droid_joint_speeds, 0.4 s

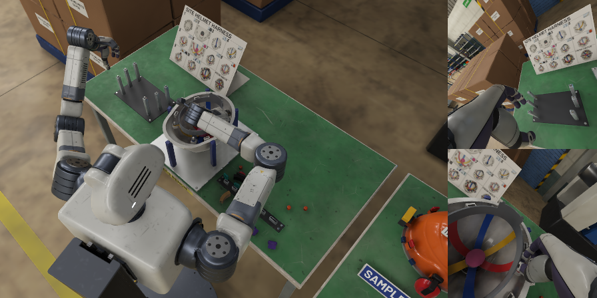R joints 81 2 -95 80 43 -87 97, 598 76 948, 4 -1 -100, 97 -25 4, 0, tips 19 49 122, 16 56 125, 6 43 74, -10 40 66, -21 39 60. L joints 47 46 4 80 35 -95 2, 597 551 1095, 0 0 -100, -96 -26 -1, 55, tips 15 -12 125, 24 -82 126, 6 -82 125, -10 -40 66, -22 -39 59. Torso joints 729. Base. Camera -177 -377 2113, 50 27 -83, 47 -88 0

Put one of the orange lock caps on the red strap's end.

[-0.04, -0.02, -0.02, -0.04, -0.03, 0.03, 0.01, 1.00, 0.007, 0.057, -0.034, 0.010, -0.057, -0.039, 0.001, 0.000, -0.014, 0.000, 0.000, -0.011, 0.002, 0.003, -0.010, 0.01, 0.00, -0.01, -0.03, 0.00, 0.01, -0.01, 0.42, 0.000, 0.000, 0.000, 0.000, 0.000, 0.000, 0.000, 0.000, 0.000, 0.000, 0.000, 0.000, 0.000, 0.000, 0.000, -0.002, 0.000, 0.000, 0.000]
